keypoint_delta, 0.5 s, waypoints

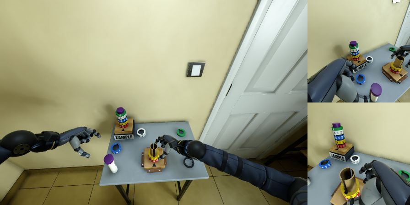R 25 591 316, -60 80 -10, -17 0 99, 50, tips 15 2 124, 15 91 125, 6 44 74, -10 40 66, -22 40 59. L -263 469 271, 49 87 -7, -15 0 -99, 51, tips 15 -2 124, 15 -92 125, 6 -44 74, -10 -40 66, -22 -39 59. Base. Camera 685, 0 64 76, 100 0 0

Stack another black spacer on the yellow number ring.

R579515497468500579547499579t500500500i500501500m500500499r500500500l500500500 L500500500501500504499500495t500501500i500499500m500500500r500500500l500500500 B500500500
